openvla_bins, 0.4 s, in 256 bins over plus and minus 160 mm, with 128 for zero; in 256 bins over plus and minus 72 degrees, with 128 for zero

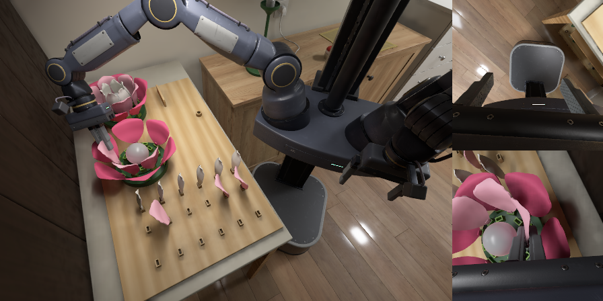R -358 -12 680, 27 88 40, -96 26 7, 5. L 337 87 540, -1 59 81, -92 -32 22, 100. Base. Camera 684, 2 -59 -80

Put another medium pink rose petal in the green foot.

128 131 132 128 128 128 14 128 128 128 128 128 128 232 128 128 128
